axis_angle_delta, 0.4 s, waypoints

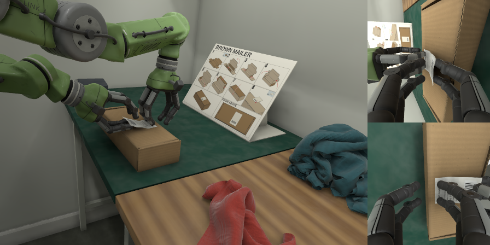R 554 -292 78, -10 8 -99, -81 57 13, 30, tips 18 -23 147, 18 23 147, -18 24 147, -18 -23 147. L 480 -242 93, 71 -50 -50, -40 29 -87, 15, tips 19 17 147, 18 -14 147, -18 -14 146, -18 16 147. Base. Camera -110 -603 371, 88 30 -38, 36 -93 9

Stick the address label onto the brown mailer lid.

right position: -0.1 0.0 -1.1; rotation: -0.79 -0.60 -0.12 0.6; gripper: 2.7; thumb: 0.0 0.0 0.0; index: 0.0 -0.3 0.0; middle: 0.0 -0.4 0.0; ring: 0.0 0.0 0.0
left position: 0.0 0.0 -0.1; rotation: 0.44 0.90 -0.06 0.2; gripper: 1.1; thumb: 0.0 -0.3 -0.2; index: 0.0 0.7 -0.3; middle: 0.0 0.6 -0.3; ring: 0.0 -0.4 -0.2
base: 0.0 0.0 0.0
